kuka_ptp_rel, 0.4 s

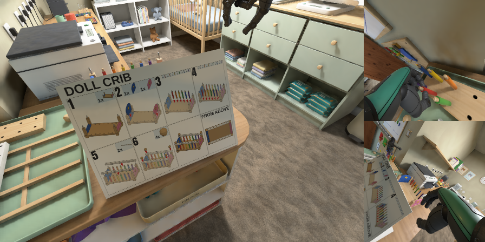R joints 111 22 -78 51 125 -69 -46, 656 -24 324, 8 29 -95, 26 92 30, 34, tips 15 22 124, 24 71 125, 6 71 125, -10 40 66, -21 39 60. L joints 3 109 -29 68 83 -54 84, 347 801 88, 1 1 -100, 11 -99 -1, 2, tips 18 -33 106, 18 -58 108, 7 -44 66, -10 -40 59, -21 -40 53. Torso joints 190. Base. Head 11 34. Camera 170 18 457, 69 16 -71, 19 -98 -4

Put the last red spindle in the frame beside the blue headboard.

R: PTP_REL {A1 -0.07, A2 0.05, A3 -0.01, A4 0.07, A5 0.00, A6 0.04, A7 -0.02}
R: GRIP(33.5)
L: PTP_REL {A1 2.81, A2 3.75, A3 -1.95, A4 0.81, A5 3.74, A6 -1.48, A7 -2.57}
L: GRIP(0.0)
L: SET_middle({middle_x 0.0, middle_y 0.0, middle_z -2.0})
L: SET_little({little_x -0.5, little_y -1.2, little_z -2.0})
